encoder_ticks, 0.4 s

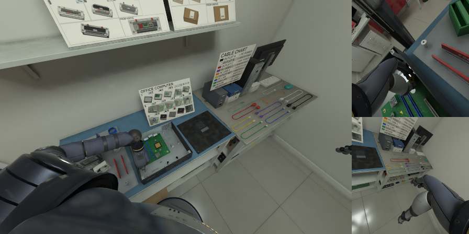R joints 82 101 -73 129 -101 64 -148, 411 -409 433, 0 0 -100, 100 0 0, 96, tips 15 -12 123, 21 106 124, 4 106 125, -13 107 122, -28 104 102. L joints 4 56 -41 101 71 -77 -115, 285 320 44, 16 13 -98, 76 61 21, 11, tips 15 -34 123, 24 -60 124, 6 -60 124, -10 -42 56, -22 -41 51. Torso joints 880. Base. Camera 123 28 788, 60 24 -76, 37 -93 0
2983,3202,1218,3516,894,2775,359,96,15,-12,123,21,106,124,4,106,125,-13,107,122,-28,104,102,2096,2685,1581,3192,2855,1171,737,11,15,-34,123,24,-60,124,6,-60,124,-10,-42,56,-22,-41,51,880,0,0,2048

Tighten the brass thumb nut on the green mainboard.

2982,3203,1217,3515,895,2774,358,96,15,-12,123,21,106,124,4,106,125,-13,107,122,-28,104,102,2098,2682,1579,3192,2851,1167,736,0,16,-57,114,22,-48,120,5,-49,119,-11,-43,56,-22,-42,51,880,0,0,2048
